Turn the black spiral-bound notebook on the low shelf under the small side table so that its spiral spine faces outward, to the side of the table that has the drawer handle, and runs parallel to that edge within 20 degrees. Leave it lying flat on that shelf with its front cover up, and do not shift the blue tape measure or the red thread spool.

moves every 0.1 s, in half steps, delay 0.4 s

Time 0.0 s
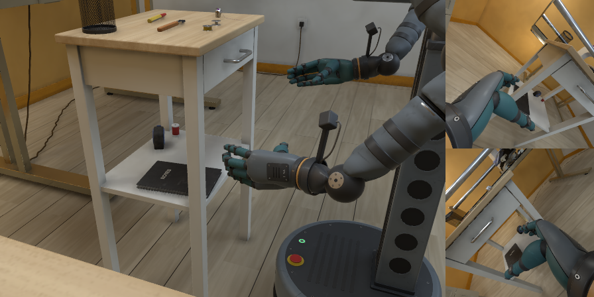C527 R555575519412522458459508591096t515488623i521606624m504606625r487607622l472604602e644521547 L518588435487519597599498514096t515512623i521394624m504394625r487393622l472396602e588531390

hold
Lt507496501i500497499m500499500
Lt537474501i501491496m500491499r500496499
Lt558443487i503475486m500478495r499487495l497496497
Lt549419467i505470479m500461483r497472485l494491493
Lt509413453i504473478m500465479r496470480l490484486
Lt486439464i503484485r496479484l491484485
Lt480469481i501495495m501492492l494492492
Li499501501m500499499r499498498
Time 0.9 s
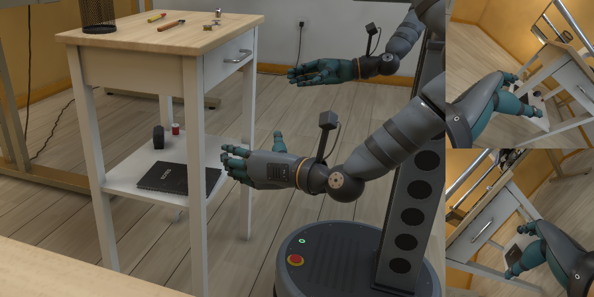C527 R555575519412522458459508591096t515488623i521606624m504606625r487607622l472604602e644521547 L518588435487519597599498514089t553488623i522385620m504383624r487388620l471395602e588531390

Lt495506506i493526520m500521515r500511509l499501501
Lt493521512i491558527m499575519r503551521l502524513
Lt483535511i493579519m501601484r506590498l511563507
Lt471543501i497561506m503578454r507585459l515575477
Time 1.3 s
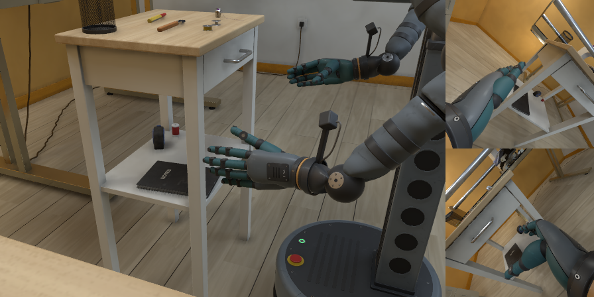C527 R555575519412522458459508591096t515488623i521606624m504606625r487607622l472604602e644521547 L518588435487519597599498514032t563401576i526359600m504348603r483358600l462381590e588531390

Lt471537493i500533497m502533455r504547450l511550456
Lt482523494i500510498l507516467
Lt492509498i500504499m500501494l503501488
Lt498502498i501504499m500500498r500500495l501500495
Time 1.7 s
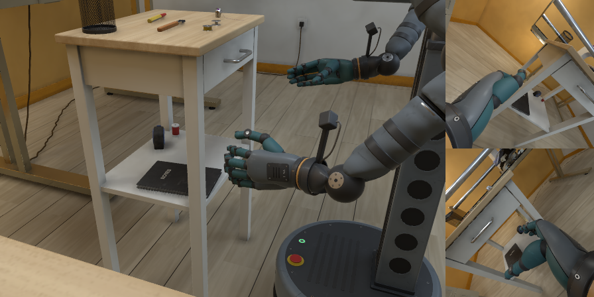C527 R555575519412522458459508591096t515488623i521606624m504606625r487607622l472604602e644521547 L518588435487519597599498514000t550418588i517415628m504424620r486413620l466411605e588531390

Rt507504501i500503499m500501500 Lt498502499
Rt537527501i501509496m500509499r500504499
Rt558557487i503525486m500522495r499513495l497504497 Lt499501498
Rt549581467i505530479m500538483r497528485l494509493 Lt499500498i500501500
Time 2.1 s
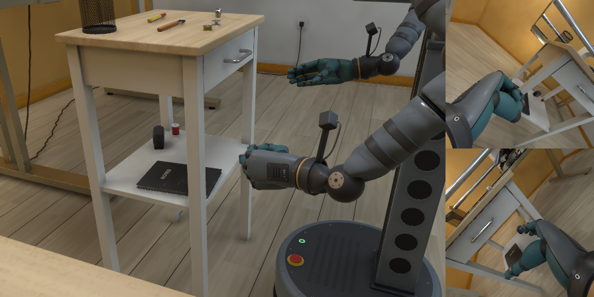C527 R555575519412522458459508591096t515488623i521606624m504606625r487607622l472604602e644521547 L518588435487519597599498514000t524454583i517448626m506457575r490460570l477462564e588531390

Rt509587453i504527478m500535479r496531480l490516486
Rt485560464i503516485r496521484l491516485
Ri501505495l494508492
Rt488509496i499499501m501500500
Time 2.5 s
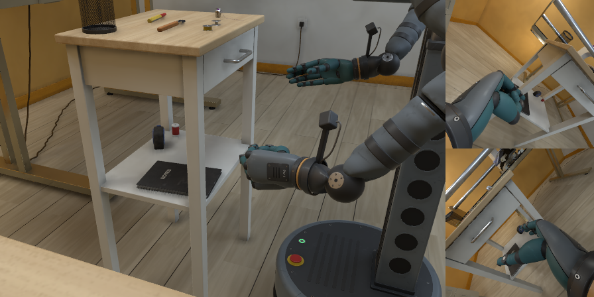C527 R555575519412522458459508591088t553513623i522615620m504617624r487612620l471605602e644521547 L518588435487519597599498514000t522456582i517451625m506456574r490460566l478462560e588531390

Rt496494506i493474520m500478515r500489509l499499501
Rt492479512i491442527m500424517r502450521l502476513
Rt483465511i493421519m501400482r506410500l511437507
Rt471457500i497439506m502423454r507415460l515425477
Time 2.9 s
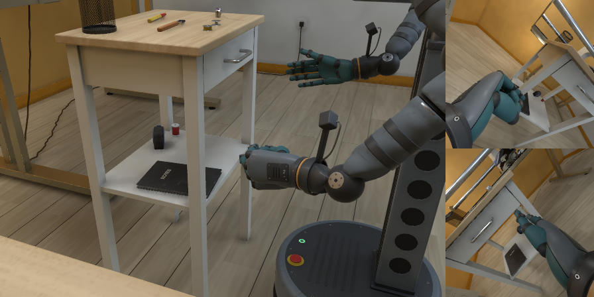C527 R555575519412522458459508591032t563599577i526641600m504652604r483642601l462619590e644521547 L518588435487519597599498514000t521456580i517452625m506456574r490460566l478462560e588531390

Rt472463493i500467497m502469456r505452447l511450456
Rt481477494l507484464
Rt492493495i500496499l503499485
Rt498498497i500497499r500500497l501500496
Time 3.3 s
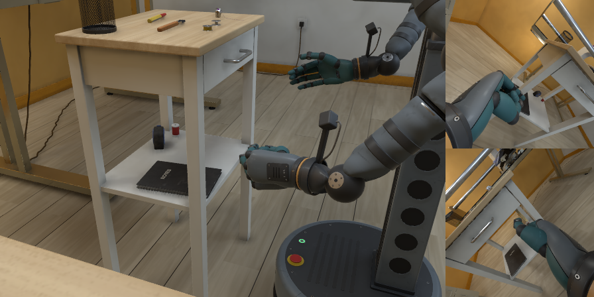C527 R555575519412522458459508591000t550582588i517585628m504575619r485588620l466589605e644521547 L518588435487519597599498514000t521456580i517452625m506456574r490460566l478462560e588531390

R500502500t499499498m500500499 L500502500
R500510500i500498499e500510500 L500510500e500510500
R498518501t498499499i500499500e500520500 L500518500e500520500
R498526501e500528500 L498526501e502528499
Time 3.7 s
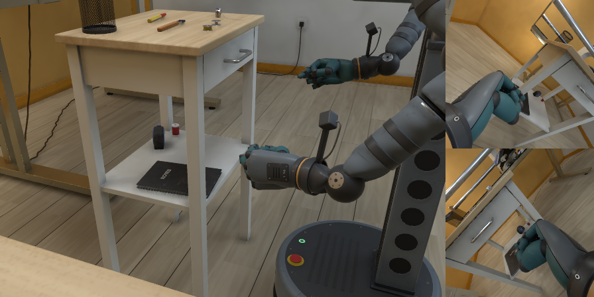C527 R555575519412522458459508591000t523545583i517550625m506544575r490540568l477538561e644521547 L518588435487519597599498514000t521456580i517452625m506456574r490460566l478462560e588531390

R500534500e500534500 L500534500e502534499
R500542500e500540500 L500542500e498542501
R500550500e497546497 L500550500e495546504
R500552500e497546497 L498552501e495548504
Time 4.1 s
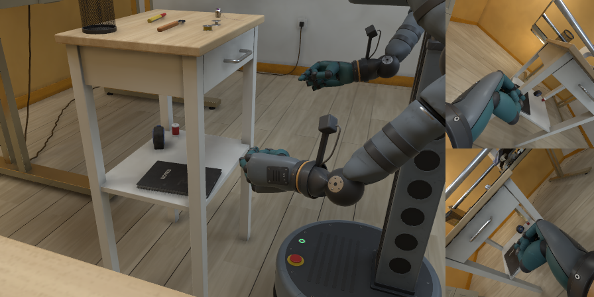C527 R555577519412522459459508591000t522544581i517548624m506544574r490540566l478538560e644524547 L518591435487519597599498514000t521456580i517452625m506456574r490460566l478462560e588533390

R500546500e499544498 L498548501e497544503
R500542500e500542500 L501542502e500540500
R500542500e500540500 L500540500e502540499
R500542500e500542500 L500542500e500540500
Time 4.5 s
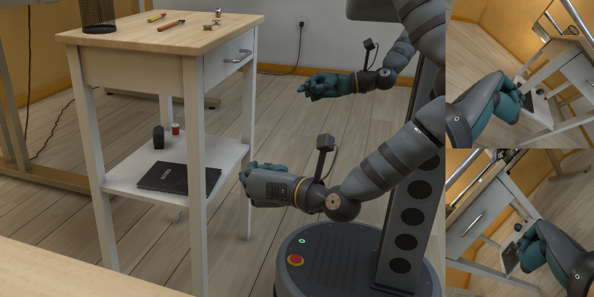C527 R555586519412523458459508591000t521544580i517548625m506544574r490540566l478538560e644532547 L518600435487519597599498514000t521456580i517452625m506456574r490460566l478462560e587542391

R500540500e501540502 L500540500e502540499
R498540501e501540502 L500540500e502540499
R500544503e500542500 L500542500e500542500
R501542502e500540500 L500542500e500540500
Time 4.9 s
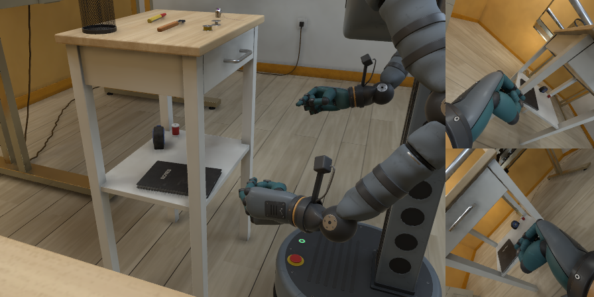C527 R555596519412522459459508591000t521544580i517548625m506544574r490540566l478538560e644542546 L518610435487519597599498514000t521456580i517452625m506456574r490460566l478462560e587551391

R500538500e501538502 L500538500e502538499
R500540500e500540500 L500540500e500540500
R500540500e500540500 L500540500e500540500
R500540500e500540500 L500540500e500540500
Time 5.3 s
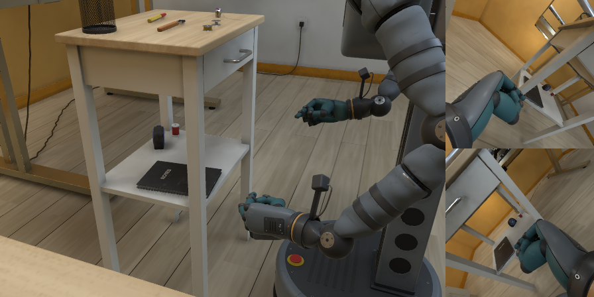C527 R555606519412522458459508591000t521544580i517548625m506544574r490540566l478538560e644551547 L518619435487519597599498514000t521456580i517452625m506456574r490460566l478462560e587560391

R500538500e500540500 L500538500e502540499
R500540500e500540500 L500540500e502540499
R500540500e500540500 L500542500e500540500
R500540500e500540500 L498540501e500540500
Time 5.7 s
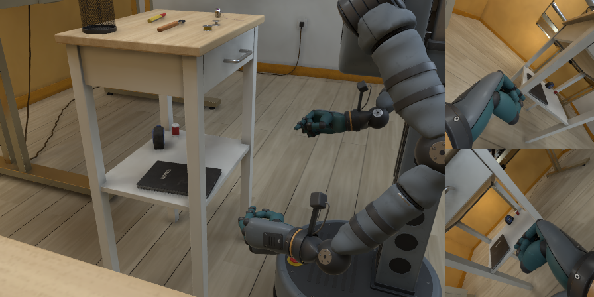C527 R555614519412522458459508591000t521544580i517548625m506544574r490540566l478538560e644560547 L518628435487519597599498514000t521456580i517452625m506456574r490460566l478462560e587569391

R500542500e500540500 L498540501e500540500
R498542501e500540500 L500542500e500540500
R498540501e500540500 L500540500e502540499
R500540500e500540500 L500540500e502540499
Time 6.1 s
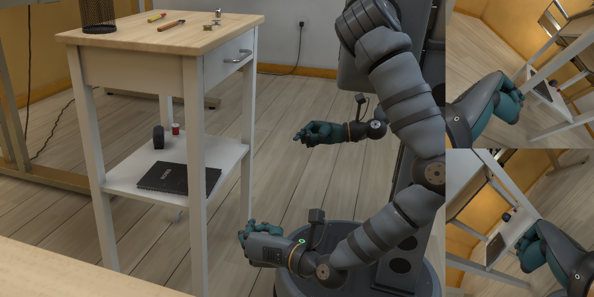C527 R555623519412522459459508591000t521544580i517548625m506544574r490540566l478538560e644569547 L518637435487519597599498514000t521456580i517452625m506456574r490460566l478462560e587578391

R500540500e500540500 L500540500e500540500
R500536500e501538502 L500536500e502538499
R500530500e503534503 L500530500e506534495
R500522500e503526503 L500522500e506524495
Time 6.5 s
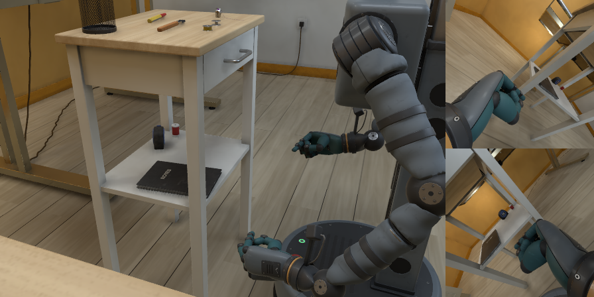C527 R555632519412522458459508591000t521544580i517548625m506544574r490540566l478538560e644578547 L518646435487519597599498514000t521456580i517452625m506456574r490460566l478462560e587587391

R500512500 L500512500e503512497
L500504500
hold
hold
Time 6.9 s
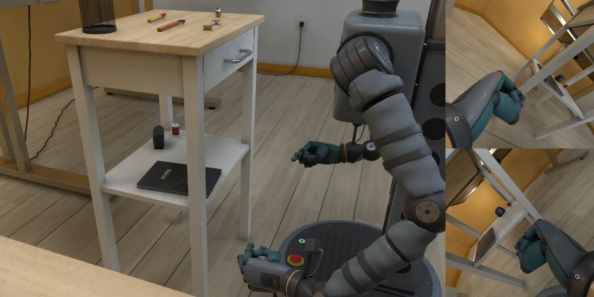C527 R555640519412523459459508591000t521544580i517548625m506544574r490540566l478538560e644586547 L518654435487519597599498514000t521456580i517452625m506456574r490460566l478462560e588595391

hold
R485500497505494503500 L492502512494504499500
R468498492512486508500 L480502523492506499500
R453496484516480513500 L471504534486508498500
R446496474520476515500 L467504542482510499500
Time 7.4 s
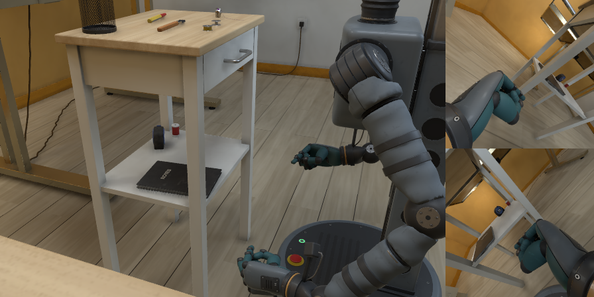C527 R555641519412522458459508591000t521544580i517548625m506544574r490540566l478538560e644588547 L518655435487519597599498514000t521456580i517452625m506456574r490460566l478462560e588597390

R441496468521474517500 L468506546480510501500
R443496464522472518500 L471506547478508502500
R443494458522472518500 L475504546477508503500
R444492455519474518500 L479504545477506503500
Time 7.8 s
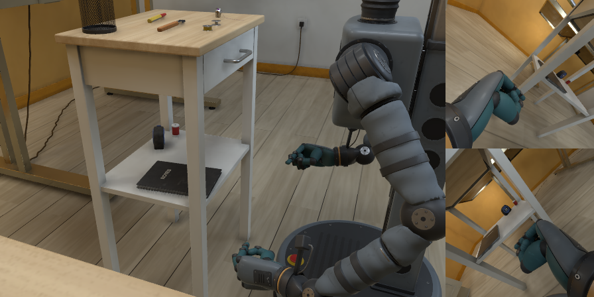C527 R549641517415521452451499587000t521544580i517548625m506544574r490540566l478538560e641591548 L514656440491525596599498510000t521456580i517452625m506456574r490460566l478462560e585597389

R445492457519474518500 L483504542477504506500
R447492456521474517500 L486502540478502508500
R448490457521474517500 L490500539478500508500
R449490462522474518500 L494498538478500510500
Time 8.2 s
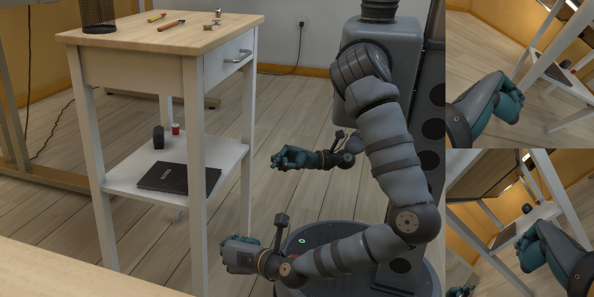C527 R537640508423519439436477573000t521544580i517548625m506544574r490540566l478538560e631599548 L508657450497540591600500503000t521456580i517452625m506456574r490460566l478462560e579598387

R451490468522476518500 L498496535478500510500
R451490470524476517500 L498494535479498512500
R450492476525476516500 L501492533480498513500
R449492482527478517500 L502490532478498515500
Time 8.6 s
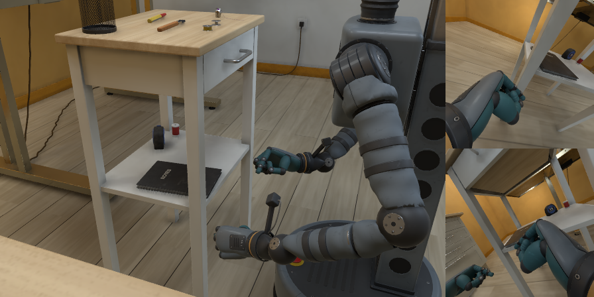C527 R525638498434519428428458555000t521544580i517548625m506544574r490540566l478538560e619605549 L505658459497555583600505501000t521456580i517452625m506456574r490460566l478462560e575599387

R447492486525478516500 L504486530478498515500
R444494491528480513500 L505484529478496515500e501510514
R442494498530482512500 L508482527480496516500e505510516
R439496500532482511500 L508478527478496518500
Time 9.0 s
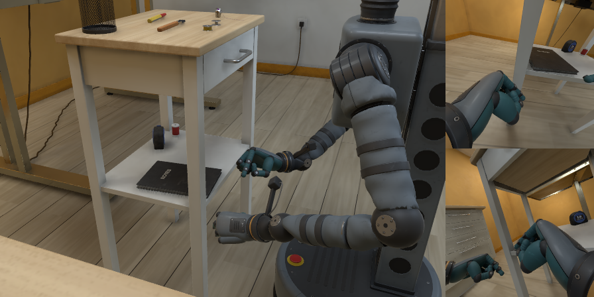C527 R514636491445525420426440532000t521544580i517548625m506544574r490540566l478538560e604607552 L504658466491568573599514500000t521456580i517452625m506456574r490460566l478462560e574600389

R433496503533482509500 L509476524478496518500
R430496502535484508500 L506472521479498519500
R429498498535486505500 L505470519479496522500
R428498491535488502500 L503468516479496522500
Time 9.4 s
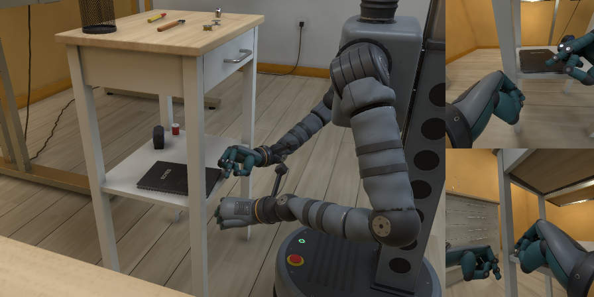C527 R502635489454537419431428507000t521544580i517548625m506544574r490540566l478538560e588605555 L504655472481577560597525499000t521456580i517452625m506456574r490460566l478462560e575603392

R429500482537490501500 L502464512480496523500
R432500473537492501500 L499462511482496525500
R440500464535494502500 L498462510483496524500
R448500457534494504500 L498466507486496521500
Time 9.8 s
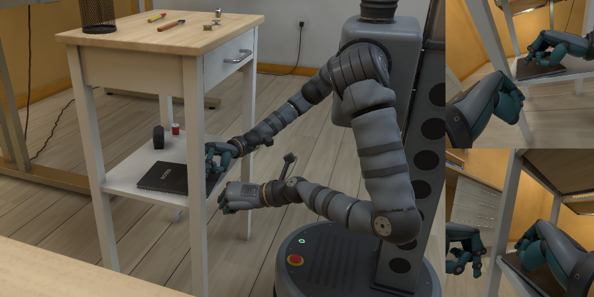C527 R487635489462555425436426479000t521544580i517548625m506544574r490540566l478538560e570598556 L505649476467582546592539497000t521456580i517452625m506456574r490460566l478462560e579605397

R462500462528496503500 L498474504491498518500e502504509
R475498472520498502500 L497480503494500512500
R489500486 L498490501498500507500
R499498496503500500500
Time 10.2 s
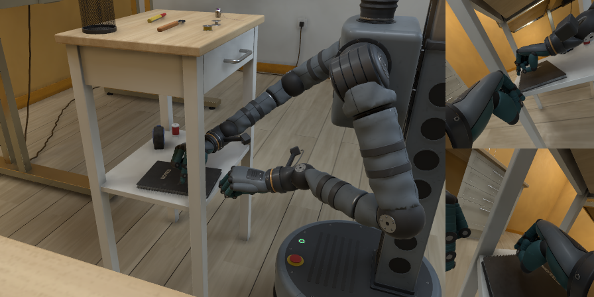C527 R472636483466572440439434455000t521544580i517548625m506544574r490540566l478538560e554589550 L504641478451581533584553493000t521456580i517452625m506456574r490460566l478462560e583607403

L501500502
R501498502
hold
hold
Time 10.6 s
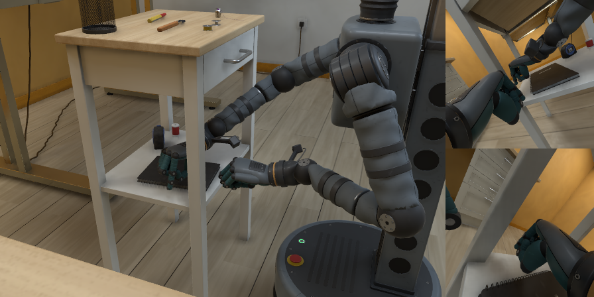C527 R466637478466580451441441445000t521544580i517548625m506544574r490540566l478538560e546584544 L503636478443578528579561491000t521456580i517452625m506456574r490460566l478462560e584608404

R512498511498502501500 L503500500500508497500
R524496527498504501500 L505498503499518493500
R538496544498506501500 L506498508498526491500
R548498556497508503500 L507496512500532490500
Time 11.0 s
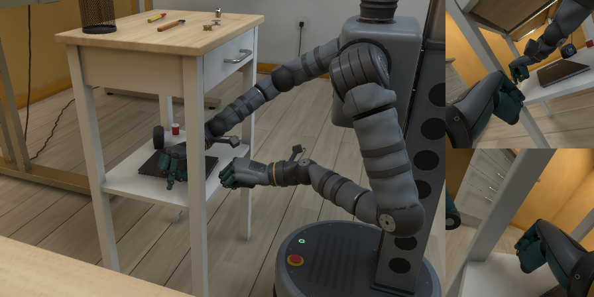C527 R466637478466580451441441444000t521544580i517548625m506544574r490540566l478538560e546584544 L503637478443577528579561491000t521456580i517452625m506456574r490460566l478462560e584608404

R557498567498510504500 L509494518501536489500
R563498572498512504500 L510494525500534487500
R567500577497514503500 L504490537498528488500
R568502579497514503500 L493488549497522490500
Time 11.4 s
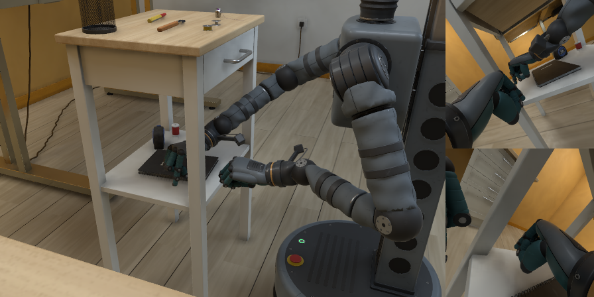C527 R470636483464580452440440447000t521544580i517548625m506544574r490540566l478538560e551585552 L504637479451580534580557481000t521456580i517452625m506456574r490460566l478462560e579606399

R566502573497512503500 L469484561
R557502562497512500500 L444482568497498497500e424528569
R544502545499512498500 L426484564497490500500
R531502529499508498500 L416488555497484503500
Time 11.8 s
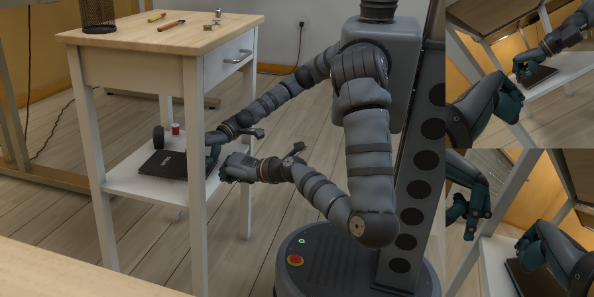C527 R483636499457578454437438454000t521544580i517548625m506544574r490540566l478538560e570589565 L506635486467584544577551462000t521456580i517452625m506456574r490460566l478462560e564604392

R523500520500506500500 L410490547498478504500
R518500513500506500500 L406494540497476505500
R515500509502506499500 L403498532497476505500e460502581
R511500507500504497500 L400502529499474506500e460494578
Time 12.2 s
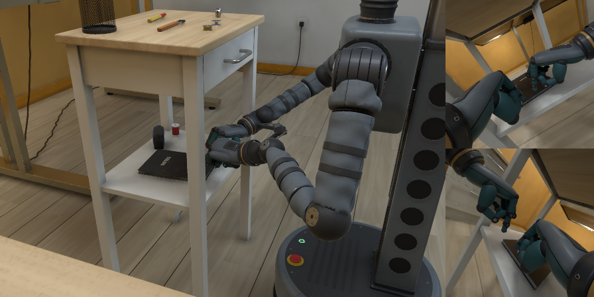C527 R495636513453577458433437461000t521544580i517548625m506544574r490540566l478538560e587589571 L495632500470585543578547459000t521456580i517452625m506456574r490460566l478462560e548609405

R508500504500504497500 L399506525501474507500
R507498502 L398510520499474508500
R507498499500502500500 L399514515498472507500
R506500501502504499500 L402518512499472506500
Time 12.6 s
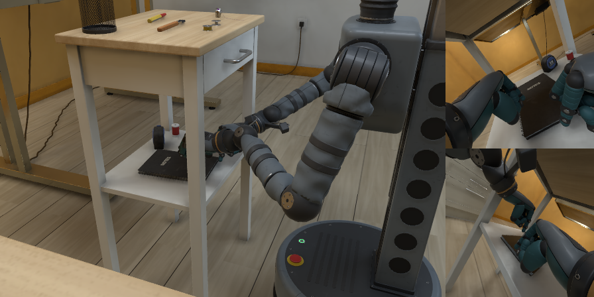C527 R499637517451577460431438464000t521544580i517548625m506544574r490540566l478538560e593589572 L474631509462586535583548471000t521456580i517452625m506456574r490460566l478462560e539612423

R504506499 L417524508499476506500e459456574
R503510497 L434528507499480506500e456448561
R502522499500502500500 L460534501499488506500e465458543
R502534499 L486538496e482474525
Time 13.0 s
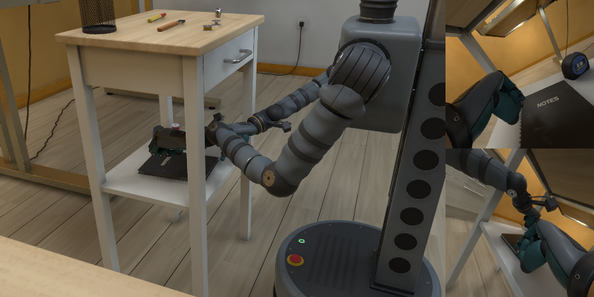C527 R501637518451578461429438466000t521544580i517548625m506544574r490540566l478538560e595589572 L451633514452584525585552487000t521456580i517452625m506456574r490460566l478462560e532608441

R503532497 L499534493e491484515
R502522499 L502522496e494488512
R502512499 L503512497
hold
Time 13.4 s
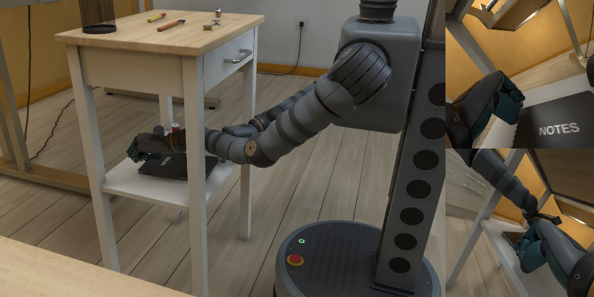C527 R501640518451579462428439467000t521544580i517548625m506544574r490540566l478538560e596591571 L436639516446583517584555498000t521456580i517452625m506456574r490460566l478462560e523598455

hold
hold
hold
R499504498 L502506499
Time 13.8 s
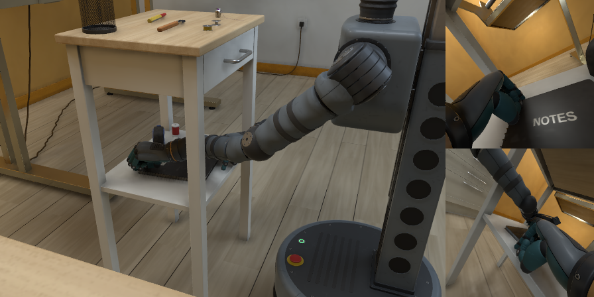C527 R502645518451579462428439467000t521544580i517548625m506544574r490540566l478538560e596594568 L436645515446582517583555498000t521456580i517452625m506456574r490460566l478462560e522596457

R499508498 L500508497
L502508496t500501501
hold
hold
R500500503502506499500 L503504497502498499500
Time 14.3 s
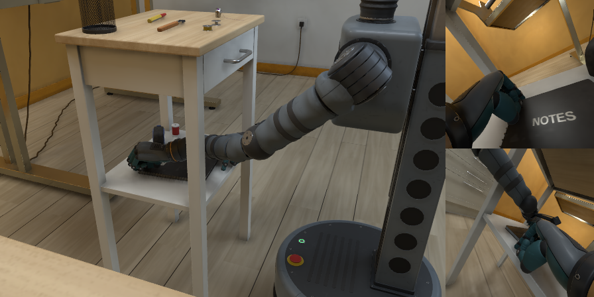C527 R501645518451579462428439467000t521544580i517548625m506544574r490540566l478538560e596594568 L436645516446582517583555498000t521455580i517452625m506456574r490460566l478462560e522595457

R498496510502516499500 L504500502502496499500t500502501e494494502
R493494516502526499500 L508498507502496496500e494492505
R489494519500532497500 L511496507502496496500e498494507
R488496523499532498500 L516494500500494500500e503500500
R490498526499528498500 L518496488497494503500e503510488
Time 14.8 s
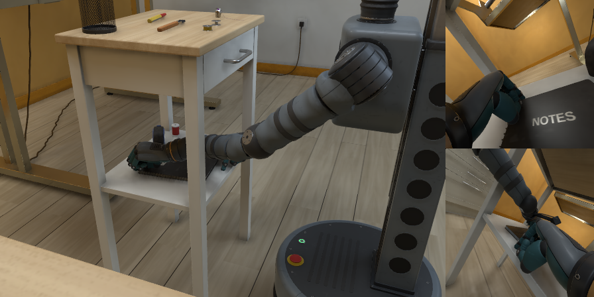C527 R501645518450579463427439468000t521544580i517548625m506544574r490540566l478538560e597594568 L436645516447583518584554499000t521455580i517452625m506456574r490460566l478462560e522595458

R500498528496526495500 L524498473491494505500e503518469
R508498535495528494500 L531498459483494508500t500499500e506524459
R504498543494532492500 L538498452478494508500i500502499
R490500549492536491500 L540500447475492507500
